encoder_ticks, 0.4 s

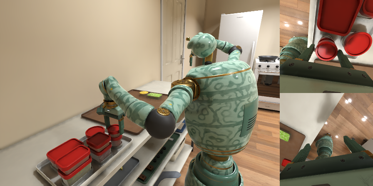R joints 165 66 -120 106 -115 141 -171, 412 -369 273, 1 0 -100, -42 -91 0, 110. L joints 106 121 -79 123 141 -127 -25, 248 541 97, 1 0 -100, 95 30 0, 76. Torso joints 226. Base. Camera -325 814 484, 76 -57 -33, -61 -79 -5
3923,2795,680,3250,740,3651,99,110,3255,3425,1146,3446,3655,601,1764,76,226,0,0,2048

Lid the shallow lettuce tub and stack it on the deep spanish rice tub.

3920,2795,680,3251,740,3649,101,110,3210,3399,1239,3458,3740,551,1846,76,227,0,0,2048
